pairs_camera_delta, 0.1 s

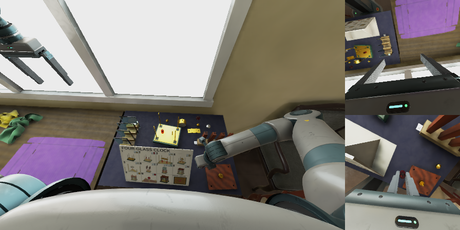R 179 300 685, 0 58 81, 97 -19 14, 21. L -521 -148 510, 0 59 81, -100 -5 4, 128. Base. Camera 1635, 0 -58 -81

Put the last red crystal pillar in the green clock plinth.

R: position x=-5 y=-47 z=+0 rotation rx=-0.1 ry=+0.9 rz=+1.2 grip=-21 | L: position x=+0 y=+0 z=+0 rotation rx=+0.1 ry=+0.0 rz=+0.0 | base forward=+0 left=+0 turn_left=+0.0
